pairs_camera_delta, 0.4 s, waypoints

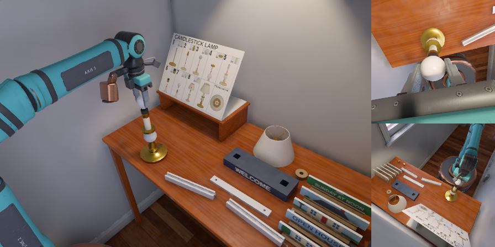R -167 -85 1000, 9 79 61, 69 39 -61, 46. Base. Camera 816, -8 -79 -61

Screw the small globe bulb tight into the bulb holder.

position x=+0 y=+0 z=+1 rotation rx=+0.6 ry=+4.5 rz=+3.5 grip=-10 | base forward=+0 left=+1 turn_left=+0.0
